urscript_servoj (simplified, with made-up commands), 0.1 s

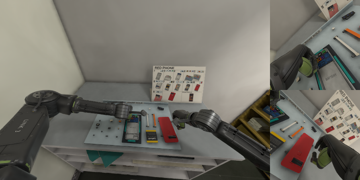R joints 34 56 -40 131 40 -82 48, 425 -215 71, 1 1 -100, 99 14 1, 5, tips 17 33 106, 18 61 108, 6 44 75, -10 40 66, -21 39 60. L joints 86 30 -106 113 41 -75 94, 477 70 32, 0 0 -100, -100 1 0, 0, tips 18 -39 107, 19 -52 108, 6 -44 74, -10 -40 66, -21 -39 60. Torso joints 375. Base. Camera 109 5 557, 79 6 -61, 7 -100 0
right: servoj([0.5970, 0.9830, -0.6996, 2.2880, 0.6995, -1.4266, 0.8410])
right: rq_move(242)
right: set_thumb([0.017, 0.033, 0.106])
right: set_index([0.018, 0.061, 0.108])
right: set_middle([0.006, 0.044, 0.075])
right: set_ring([-0.010, 0.040, 0.066])
right: set_little([-0.021, 0.039, 0.060])
left: servoj([1.4957, 0.5321, -1.8438, 1.9651, 0.7173, -1.3009, 1.6407])
left: rq_move(255)
left: set_thumb([0.018, -0.039, 0.107])
left: set_index([0.019, -0.052, 0.108])
left: set_middle([0.006, -0.044, 0.074])
left: set_ring([-0.010, -0.040, 0.066])
left: set_little([-0.021, -0.039, 0.060])
set_torso([0.375])
set_base([0.000, 0.000, 0.0000])

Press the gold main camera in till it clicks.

right: set_thumb([0.018, 0.033, 0.106])
right: set_index([0.018, 0.062, 0.108])
right: set_middle([0.006, 0.044, 0.074])
right: set_little([-0.022, 0.039, 0.059])
left: servoj([1.4934, 0.5331, -1.8449, 1.9656, 0.7133, -1.3001, 1.6420])
left: set_thumb([0.018, -0.041, 0.106])
left: set_index([0.019, -0.050, 0.107])
left: set_middle([0.006, -0.043, 0.074])
left: set_little([-0.021, -0.039, 0.059])
set_base([0.000, 0.000, -0.0002])
